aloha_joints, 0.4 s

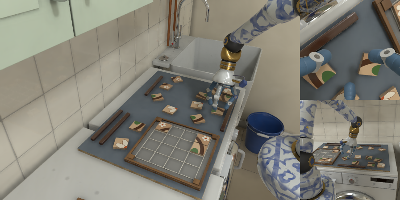R joints -2 24 -34 116 35 59 -80, 421 -102 85, 1 32 -95, 89 43 16, 58, tips 0 -37 146, 32 18 147, -32 18 146. Torso joints 519. Base. Camera 307 768 651, 36 -75 -55, -90 -44 2
[-0.035, 0.418, -0.601, 2.021, 0.611, 1.036, -1.403, 0.41, 0.000, -0.037, 0.146, 0.032, 0.018, 0.147, -0.032, 0.018, 0.146, 0.519, 0.000, 0.000, 0.000]

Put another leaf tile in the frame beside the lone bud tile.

[0.218, 0.570, -0.617, 1.808, 0.606, 1.165, -1.596, 0.41, 0.000, -0.037, 0.146, 0.031, 0.018, 0.147, -0.032, 0.018, 0.146, 0.519, 0.000, 0.000, 0.000]
